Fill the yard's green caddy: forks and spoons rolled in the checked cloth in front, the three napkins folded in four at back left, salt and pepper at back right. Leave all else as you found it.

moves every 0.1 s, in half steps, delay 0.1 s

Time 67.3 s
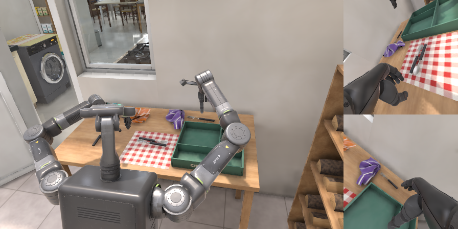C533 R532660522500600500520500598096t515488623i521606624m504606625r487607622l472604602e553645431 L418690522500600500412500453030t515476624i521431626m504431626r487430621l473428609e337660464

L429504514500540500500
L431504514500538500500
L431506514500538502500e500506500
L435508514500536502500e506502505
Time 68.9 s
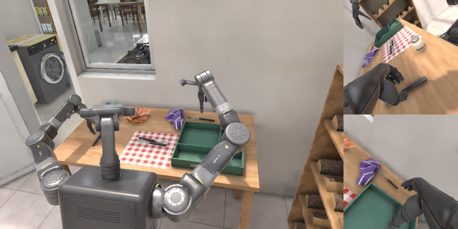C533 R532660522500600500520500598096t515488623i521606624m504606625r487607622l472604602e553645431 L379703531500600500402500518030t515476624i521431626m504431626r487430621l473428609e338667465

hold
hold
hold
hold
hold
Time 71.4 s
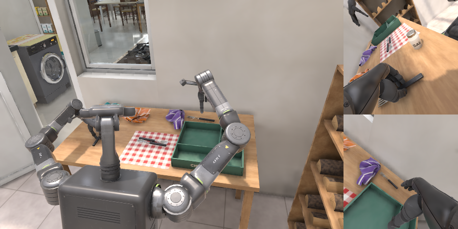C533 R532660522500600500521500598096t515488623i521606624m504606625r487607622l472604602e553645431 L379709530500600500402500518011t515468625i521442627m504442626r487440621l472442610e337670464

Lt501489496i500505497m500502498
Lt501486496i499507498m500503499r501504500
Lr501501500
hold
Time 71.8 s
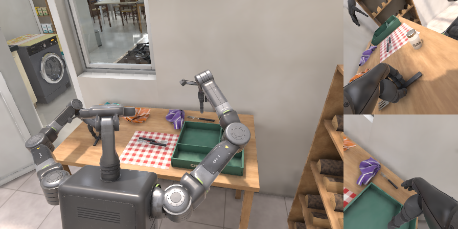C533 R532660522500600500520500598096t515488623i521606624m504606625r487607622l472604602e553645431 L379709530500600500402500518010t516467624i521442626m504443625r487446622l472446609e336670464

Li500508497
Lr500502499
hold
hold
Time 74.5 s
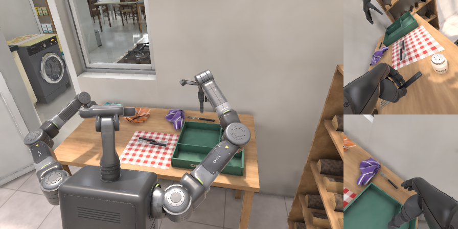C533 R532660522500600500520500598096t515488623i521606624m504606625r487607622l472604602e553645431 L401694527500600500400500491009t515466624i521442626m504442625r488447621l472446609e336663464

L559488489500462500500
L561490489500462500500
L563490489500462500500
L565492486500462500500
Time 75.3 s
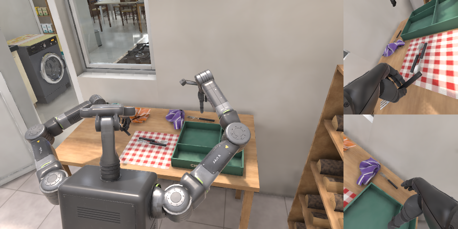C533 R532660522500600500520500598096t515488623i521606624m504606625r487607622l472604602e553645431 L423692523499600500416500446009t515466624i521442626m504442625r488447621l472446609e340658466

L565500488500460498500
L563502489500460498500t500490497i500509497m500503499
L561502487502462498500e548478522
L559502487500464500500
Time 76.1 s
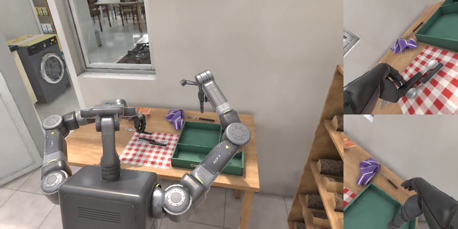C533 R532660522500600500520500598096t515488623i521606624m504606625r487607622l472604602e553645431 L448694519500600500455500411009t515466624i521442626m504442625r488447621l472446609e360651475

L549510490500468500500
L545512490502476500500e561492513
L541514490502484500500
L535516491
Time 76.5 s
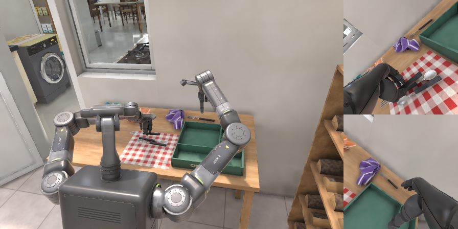C533 R532660522500600500520500598096t515488623i521606624m504606625r487607622l472604602e553645431 L457697518500600500470500404009t515466624i521442626m504442625r488447621l472446609e371649478

L532518493
L526520494
L520520494
L512520495
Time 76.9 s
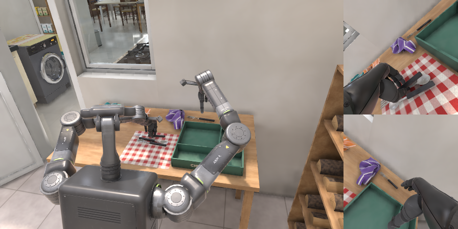C533 R532660522500600500520500598096t515488623i521606624m504606625r487607622l472604602e553645431 L463701517500600500471500404009t515466624i521442626m504442625r488447621l472446609e377651479

L506518496
L502516498
L500512498
L498510498
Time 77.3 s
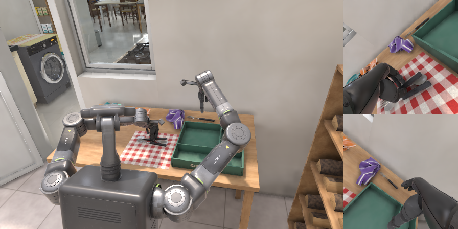C533 R532660522500600500520500598096t515488623i521606624m504606625r487607622l472604602e553645431 L464704517500600500471500404009t515466624i521442626m504442625r488447621l472446609e378653480

L498508498
L498506498
hold
hold
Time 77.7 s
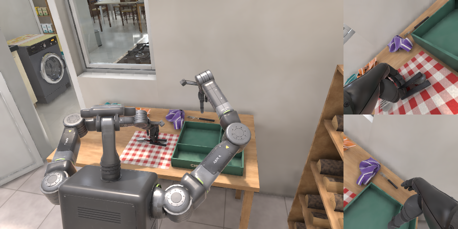C533 R532660522500600500520500598096t515488623i521606624m504606625r487607622l472604602e553645431 L464706517500600500471500404009t515467624i521442626m504442625r488447621l472446609e378654480

hold
hold
hold
L496498500t501489497
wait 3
L498500498
L498502498t501492498i499506498m500502500
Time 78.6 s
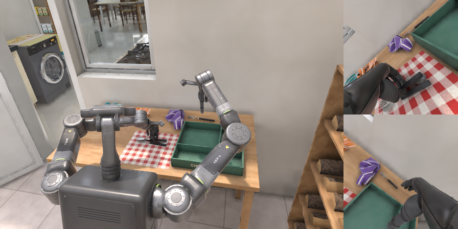C533 R532660522500600500521500598096t515488623i521606624m504606625r487607622l472604602e553645431 L464706517500600500471500404009t516467624i521442626m504442625r488447621l472446609e377654480

Lt500497499i500502499m500501500
Lt500501500i500499500m500499500r500499500l500499500
Lt500501500i500499500m500498500r500498500l500498500
L498500498t500502500i500498500m500497500r500497500l500497500
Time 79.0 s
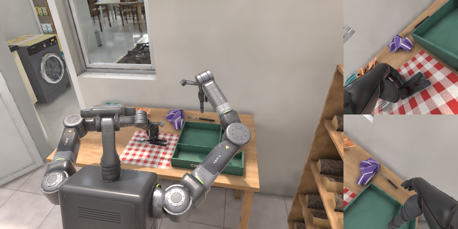C533 R532660522500600500520500598096t515488623i521606624m504606625r487607622l472604602e553645431 L464706517500600500471500404012t516468625i521441626m504442625r488447621l472445609e377655480

Lt500502500i500497500m500497500r500496500l500497500
Lt500505500i500493500m500495500r500495500l500494500
Lt500507500i500490500m500491500r500489500l500486500
hold
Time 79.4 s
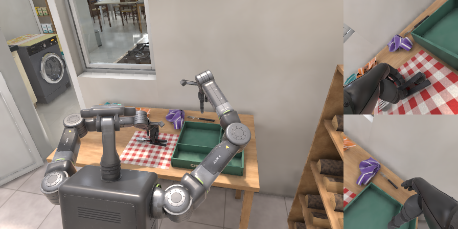C533 R532660522500600500520500598096t515488623i521606624m504606625r487607622l472604602e553645431 L464707517500600500471500404020t516472625i521436626m504437625r488442621l472440609e377655480

Lt500503500i500496499r500490501l501492500
Li500500499l500497500
hold
hold
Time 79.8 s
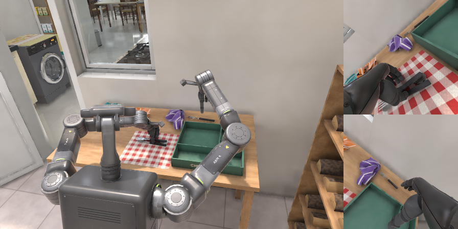C533 R532660522500600500520500598096t515488623i521606624m504606625r487607622l472604602e553645431 L464707517500600500471500404030t515476625i521430625m504431625r488431621l473429610e377655480

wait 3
L498494498t500502500i500498500m500498500r500497500l500497500
L496482498t500505500i500495500m500495500r500495500l500494500e502488498
L494464499
L486448499500502500500r500497500
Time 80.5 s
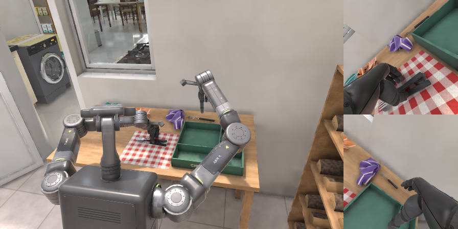C533 R532660522500600500520500598096t515488623i521606624m504606625r487607622l472604602e553645431 L464706517500600500471500404034t515478625i521429625m504429625r488428622l472426610e377654480

L476440500
L462434503
L450432504500502500500
L432432508500504500500e442476483
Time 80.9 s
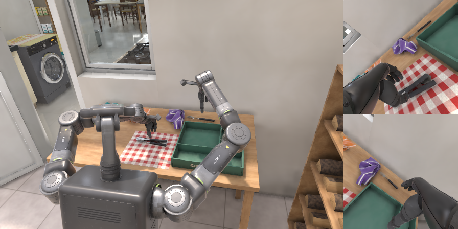C533 R532660522500600500521500598096t515488623i521606624m504606625r487607622l472604602e553645431 L460695517500600500470500405040t515481625i521426625m504426625r488425622l472423610e374649478

L420440507e436478479
L410448508498504500500e428488476
L404452508e423496472
L401458510500504500500e423498468
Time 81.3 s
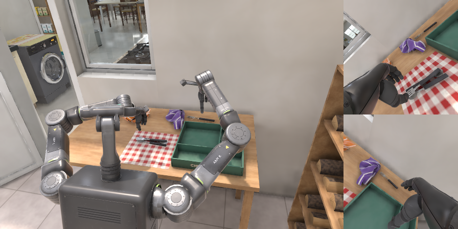C533 R532660522500600500520500598096t515488623i521606624m504606625r487607622l472604602e553645431 L443683519500600500468500405040t515481625i521426625m504426625r488425622l472423610e357645473

L399464511
L399470511500504500500
L401474510
L405478510500504500500
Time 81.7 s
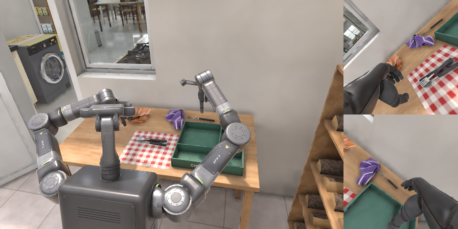C533 R532660522500600500520500598096t515488623i521606624m504606625r487607622l472604602e553645431 L426677521500600500466500406040t515481625i521426625m504426625r488425622l472423610e346645467

L410482508
L420484507
L430488506500502502500e464508473
L442490505e472502476
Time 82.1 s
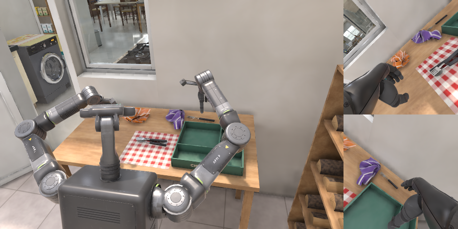C533 R532660522500600500520500598096t515488623i521606624m504606625r487607622l472604602e553645431 L409674523501600500464500407040t515481625i521426625m504426625r488425622l472423610e335649460

L452492504500502500500
L472492500
hold
L500498498
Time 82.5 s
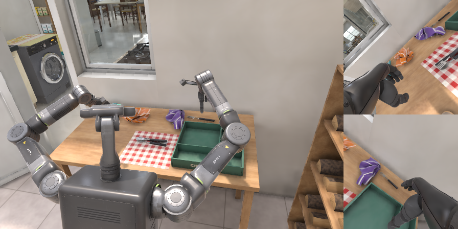C533 R532660522500600500520500598096t515488623i521606624m504606625r487607622l472604602e553645431 L399672524500600500463500407040t515481625i521426625m504426625r488425622l472423610e330649456

hold
hold
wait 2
L504496496
hold
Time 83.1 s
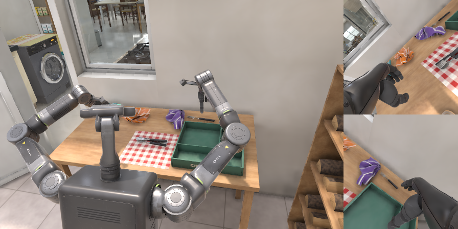C533 R532660522500600500520500598096t515488623i521606624m504606625r487607622l472604602e553645431 L399672524500600500463500407040t515481625i521426625m504426625r488425622l472423610e330649456

hold
L500498498
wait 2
B504500500
B514500500
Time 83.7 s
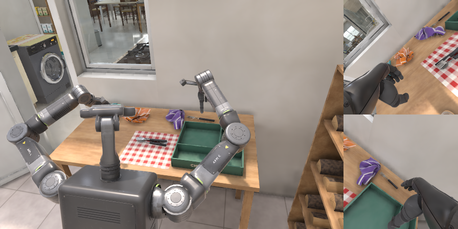C533 R532660522500600500520500598096t515488623i521606624m504606625r487607622l472604602e553645432 L400672523500600500463500407040t515481625i521426625m504426625r488425622l472423610e330649457

B527500500
B536500500
B537500501
B530500501
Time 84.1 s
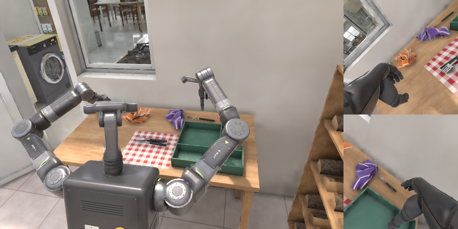C533 R534660531500600500521500598096t515488623i521606624m504606625r487607622l472604602e554645441 L402672533500600500463500407040t515481625i521426625m504426625r488425622l472423610e332649466

B515500500
hold
hold
hold
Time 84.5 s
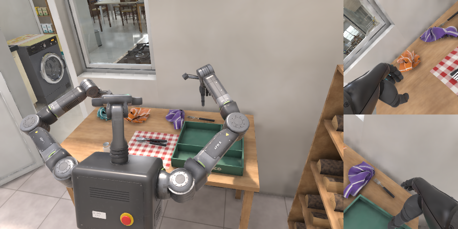C533 R535660540500600500520500598096t515488623i521606624m504606625r487607622l472604602e557645448 L403672541500600500463500407040t515481625i521426625m504426625r488425622l472423610e333649473

hold
hold
hold
hold
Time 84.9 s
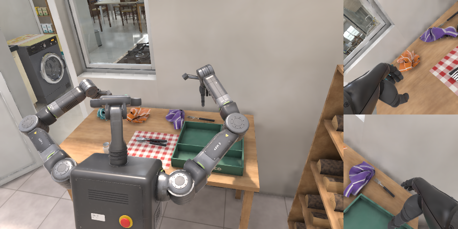C533 R535661540500600500520500598096t515488623i521606624m504606625r487607622l472604602e556645448 L403673541500600500463500407040t515481625i521426625m504426625r488425622l472423610e333649473

hold
hold
hold
R501502506t500501501i500499501m500498500r500498500l500499501
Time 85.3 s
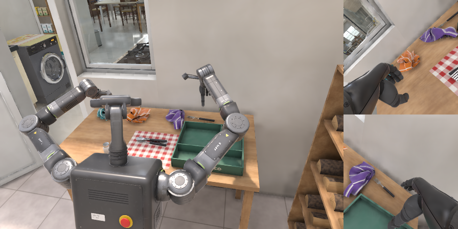C533 R535660539500600500520500598096t515488623i521606624m504606625r487607622l472604602e556645448 L403672540500600500463500407040t515481625i521426625m504426625r488425622l472423610e333649473

R501504512500502500500t500507501i500493501m500493500r500493500l500495503
R502506520t500511501i500488501m500488500r500488500l500492504
R502510526500502500500t500514501i500486501m500488500r500488500l500492504
R503514532500502500500t500513500i500488500m500488500r500488500l501492504
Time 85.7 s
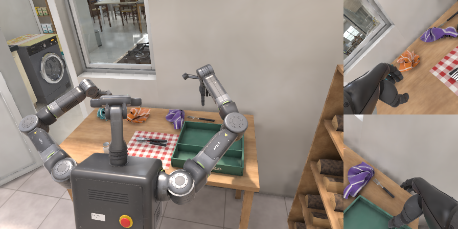C533 R536661542500600500521500598085t515497624i521596626m504597625r488597622l472598606e554645451 L403672540500600500463500407040t515481625i521426625m504426625r488425622l472423610e333649473

R503518534500504500500t500512500i500489500m500488500r500488500l501493503
R503520536502504500500t500513500i500489500m500488500r500488500l501490502
R503524538502504500500t500513500i500489500m500488500r500488500l500488501
R503528538502504500500t500511500i500488500m500488500r500488500l500489500
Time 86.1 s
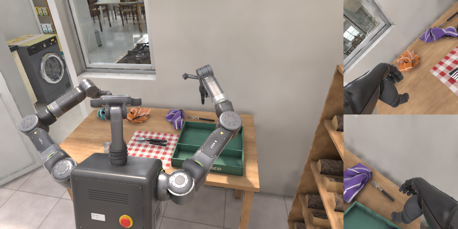C533 R536665549500600500523500597054t515512624i521581626m504582625r488582622l473586610e549647455 L403672540500600500463500407040t515481625i521426625m504426625r488425622l472423610e333649473

R501532538500504500500t500509500i500495500m500493500r500495500l499490500
R503536536500504500500t500502500i500495500m500495500r500495500l500496500
R503540534500504500500t500502500m500497500r500497500l500496500
R503546532502504500500t500501500i500496500m500499500l500497500
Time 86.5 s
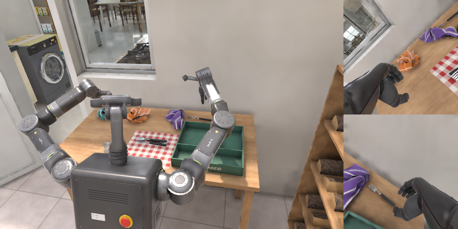C533 R536672557500600499526501597036t515522624i521572626m504572625r488573622l472576609e543649460 L403672540500600500463500407040t515481625i521426625m504426625r488425622l472423610e333649473

R502546528502506500500t501511498i500493499m500497499
R502550524t500502500i500499500m500499500
R500550520500504500500t500499500i500502500
R501550516500504500500
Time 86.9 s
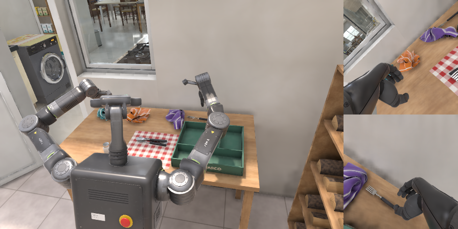C533 R537680562500600500529500596026t516528624i521567625m504570625r488571622l472573609e540653463 L403672540500600500463500407040t515481625i521426625m504426625r488425622l472423610e333649473

R501548514502506500500e487518511
R501550510
R501548506502504500500
R500544504500504500500
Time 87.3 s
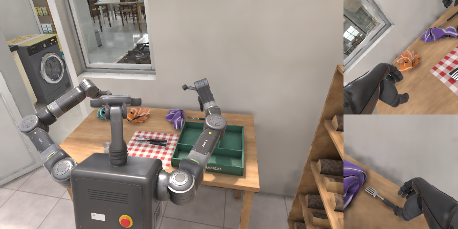C533 R537692566500600500532500595032t515523624i521570626m504570625r488571622l472573609e538658465 L403672540500600500463500407040t515481625i521426625m504426625r488425622l472423610e333649473

R500540502
R500536500500504500500
R500534498
R500528498
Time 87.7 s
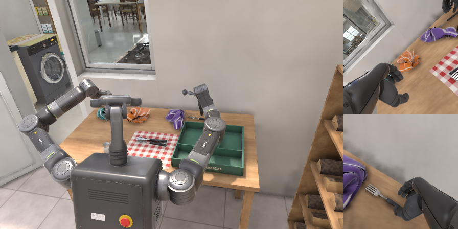C533 R537700567500600500534500594032t515523624i521570626m504570625r488571622l472573609e538662465 L403672540500600500463500407040t515481625i521426625m504426625r488425622l472423610e333649473

R500520498500502500500
R500512498
hold
hold
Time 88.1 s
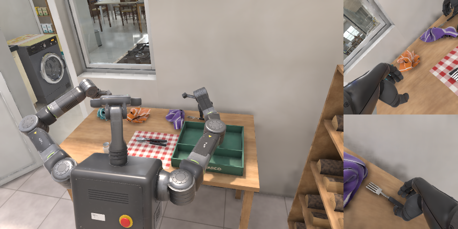C533 R537704567500600500535500594032t515523624i521570626m504570625r488571622l472573609e538663465 L403672540500600500463500407040t515481625i521426625m504426625r488425622l472423610e333649473

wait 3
R501496494
R501494494
hold
hold
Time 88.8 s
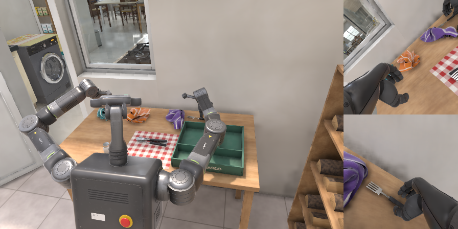C533 R537703567500600500535500594032t515523624i521570626m504570625r488571622l472573609e539663465 L403672540500600500463500407040t515481625i521426625m504426625r488425622l472423610e333649473

hold
R500510498t500502500i500497500m500497500r500497500l500498500
R500520498i500498500m500499500l500497500
R500530500t500507499i500496499m500498499
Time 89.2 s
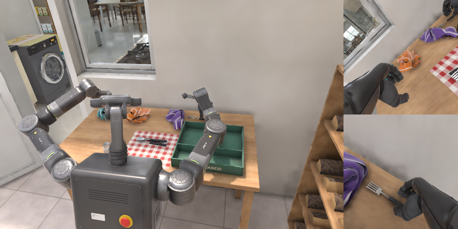C533 R537705567500600500535500594030t515524624i521569626m504569625r488570622l472572609e539663465 L403672540500600500463500407040t515481625i521426625m504426625r488425622l472423610e333649473

R502526500t500499500i500499500m500499500
R502518498t500503500i500497500m500498500
Rt500499501i500500501m500499501
Rt500503500i500499500m499500500
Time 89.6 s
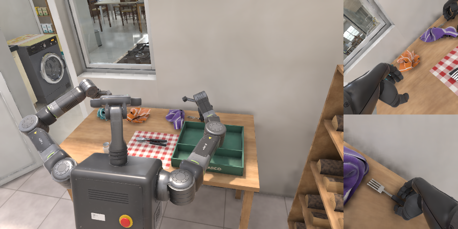C533 R537709567500600500535500594025t515527624i521567625m504567625r488568622l472570609e538666465 L403672540500600500463500407040t515481625i521426625m504426625r488425622l472423610e333649473

Rt500501500i500497500m500498500r500497500l500497500
Rt500505500i500494500m500495500r500495500l500495500
R500498498r500495500l500494500
Ri500494500m500495500r500495500l500494500
Rt500504500i500493500m500495500r500495500l500494500
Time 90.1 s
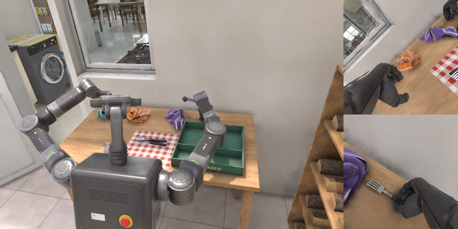C533 R537709567500600500535500594017t515531624i521562626m504563626r488564622l472565610e539666465 L403672540500600500463500407040t515481625i521426625m504426625r488425622l472423610e333649473

Rt500504500i500493500m500495500r500495500l500494500
Rt499500500i500497499m500495500r500495500l500494500
Rt500502499i500496498m500499499r500493500l501493500
Rt500507498i500494498m500499499r500493500
